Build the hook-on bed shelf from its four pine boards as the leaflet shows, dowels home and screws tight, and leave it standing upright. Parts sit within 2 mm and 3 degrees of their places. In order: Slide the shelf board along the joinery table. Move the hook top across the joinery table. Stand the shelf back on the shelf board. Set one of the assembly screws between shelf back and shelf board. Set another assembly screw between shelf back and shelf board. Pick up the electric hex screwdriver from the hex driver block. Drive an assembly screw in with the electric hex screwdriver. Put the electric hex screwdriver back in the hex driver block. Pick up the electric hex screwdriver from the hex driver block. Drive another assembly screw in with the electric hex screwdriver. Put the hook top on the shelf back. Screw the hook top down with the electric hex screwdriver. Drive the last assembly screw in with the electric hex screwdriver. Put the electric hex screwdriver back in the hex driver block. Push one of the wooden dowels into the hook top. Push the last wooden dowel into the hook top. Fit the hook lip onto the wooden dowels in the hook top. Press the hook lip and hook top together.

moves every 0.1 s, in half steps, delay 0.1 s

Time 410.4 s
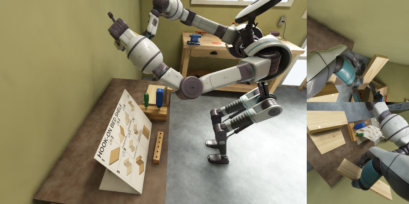C538 R482581525439573531502540408048t521521653i530589654m506590654e575561617 L461574502543513589560422483037t522471653i529414655m506413654e544608410

L514510543501502494500t501487498i500509498m500504499
L518510549501502494500t500499500i501501500m500501500
L520508548502502496500t500494499i500504499m500503500
L520506544t499505501i500496501m500499501
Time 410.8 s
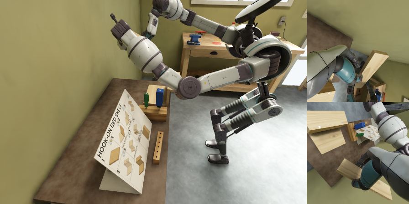C538 R482581525439573531502540408048t521521653i530589654m506590654e575561617 L464576512545511589557420481029t522466653i530418654m506415654e543610414

L517504537
L517502529m500499500
L512502523
L508502517
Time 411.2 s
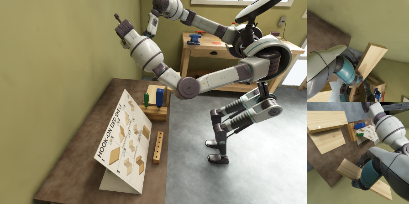C538 R482581525439573531502540408048t521521653i530589654m506590654e575561617 L467577518545511589557420481033t521469653i530415655m506415655e543612416

L505502512
hold
hold
hold
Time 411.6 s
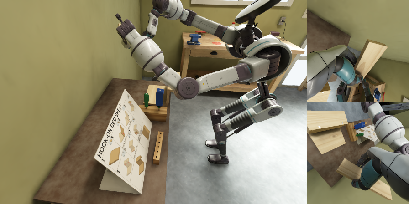C538 R482581525439573531502540408048t521521653i530589654m506590654e575561617 L468577520545511589557420481033t521469653i530415655m506415654e543613417

hold
Lt500499500i500501500
Lt500495500i500504500m500504500
Lt500494500i500505500m500505500
Li500505500m500505500
Lt500499500i500505500m500505500
Lt500501500i500505500m500505500
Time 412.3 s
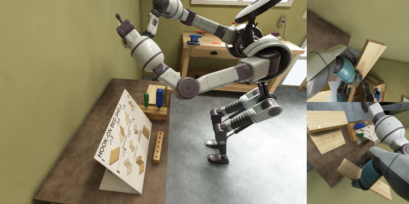C538 R482581525439573531502540408048t521521653i530589654m506590654e575561617 L468577520545511589557420481024t521464653i529420655m506419654e543613417

Li500505500m500505500
Li500506500m500505500
Li500506500m500505500
Li500506500m500505500
